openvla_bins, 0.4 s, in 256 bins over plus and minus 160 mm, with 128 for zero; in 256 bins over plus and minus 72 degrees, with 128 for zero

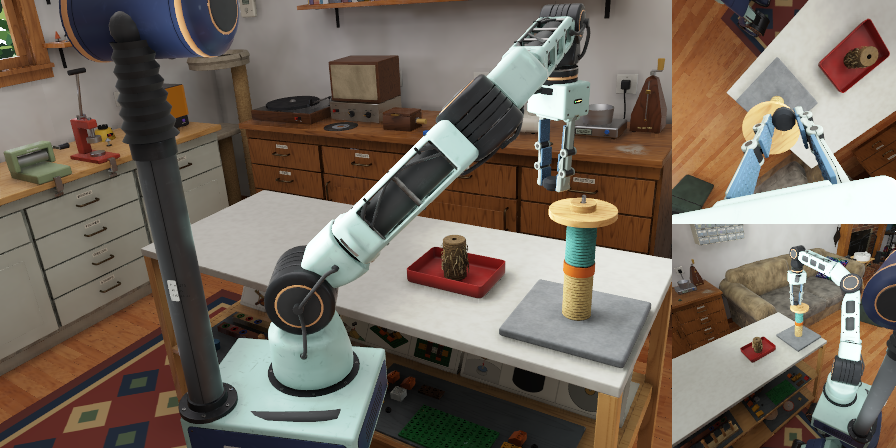R 417 -91 1172, 9 92 39, -43 -32 85, 36. Base. Camera 726, -9 -92 -38

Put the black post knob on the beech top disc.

164 131 116 126 107 119 50 128 128 128
